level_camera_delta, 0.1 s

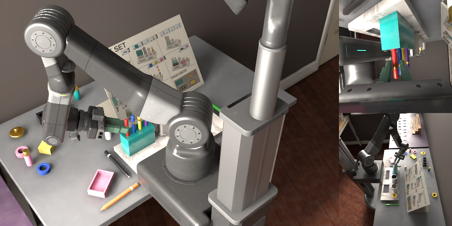R -165 992 1035, 93 34 14, -15 0 99, 20. Base. Camera 1926, -1 67 74, 100 2 0

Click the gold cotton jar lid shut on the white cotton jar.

R498499500500500500505 B500500500
